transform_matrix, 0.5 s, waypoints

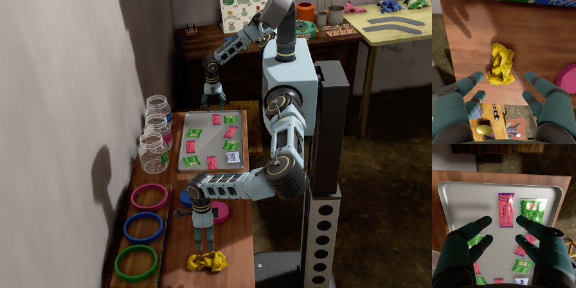R 332 -479 86, 0 0 -100, -100 -5 0, 39, tips 19 -27 131, 19 28 131, -19 28 131, -19 -28 131. L 334 382 116, 0 0 -100, 6 -100 0, 66, tips 19 41 131, 19 -41 131, -19 -41 131, -19 41 131. Base. Camera 204 1459 1272, 6 -81 -59, -100 -3 -6
right matrix: 0.050 -0.999 -0.004 0.332 -0.999 -0.050 0.002 -0.479 -0.002 0.004 -1.000 0.086; gripper: 0.039; thumb: 0.019 -0.027 0.131; index: 0.019 0.028 0.131; middle: -0.019 0.028 0.131; ring: -0.019 -0.028 0.131
left matrix: 0.998 0.063 0.000 0.334 0.063 -0.998 0.005 0.382 0.000 -0.005 -1.000 0.116; gripper: 0.066; thumb: 0.019 0.041 0.131; index: 0.019 -0.041 0.131; middle: -0.019 -0.041 0.131; ring: -0.019 0.041 0.131
base: 0.000 0.000 0.000

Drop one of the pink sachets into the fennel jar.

right matrix: 0.050 -0.999 -0.002 0.326 -0.999 -0.050 -0.001 -0.487 0.001 0.002 -1.000 0.024; gripper: 0.033; thumb: 0.019 -0.026 0.132; index: 0.019 0.025 0.132; middle: -0.019 0.027 0.131; ring: -0.019 -0.026 0.131
left gripper: 0.067; middle: -0.019 -0.042 0.131
